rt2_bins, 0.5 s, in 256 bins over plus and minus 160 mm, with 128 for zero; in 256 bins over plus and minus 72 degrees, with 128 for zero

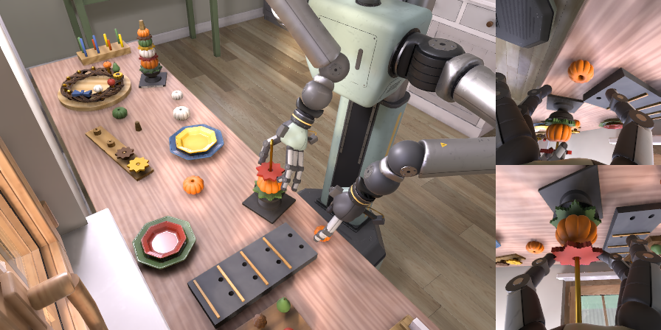R 447 54 144, 55 -8 -83, 13 99 -1, 66, tips 0 -46 145, 23 79 145, 0 38 147, -23 79 145. L 423 236 62, 16 -40 -90, 93 38 0, 86, tips 0 53 145, 23 -103 129, 0 -50 147, -23 -102 129. Base. Camera 977 560 839, -48 -55 -68, -75 66 -1

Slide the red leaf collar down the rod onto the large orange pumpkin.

0 128 128 117 128 128 128 151 128 128 128 128 128 128 128 128 128 128 128 128 128 128 128 128 128 128 81 128 128 128 128 128 128 128 128 128 128 128 128 128 128 128
